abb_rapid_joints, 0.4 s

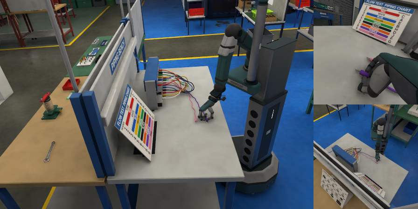R joints -93 43 129 -36 38, 0 492 -4, -38 19 -91, 44 90 0, 8, tips 18 31 105, 18 64 107, 6 43 74. Torso joints 680. Base. Camera -883 1355 964, 72 -41 -55, -54 -84 -9
MoveAbsJ [-93.1,43.5,128.5,-35.6,37.8], vmax, fine, tool0;
g_MoveTo 7.5;
Set_thumb [17.6,31.0,105.3];
Set_index [17.7,63.8,106.8];
Set_middle [6.4,43.2,73.6];
Set_torso [679.9];
Set_base [0.0,0.0,0.0];

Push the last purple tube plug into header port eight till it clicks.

MoveAbsJ [-93.2,43.7,128.4,-35.6,37.8], vmax, fine, tool0;
g_MoveTo 4.3;
Set_thumb [17.7,32.2,107.2];
Set_index [17.8,60.9,108.8];
Set_middle [6.3,43.2,73.9];
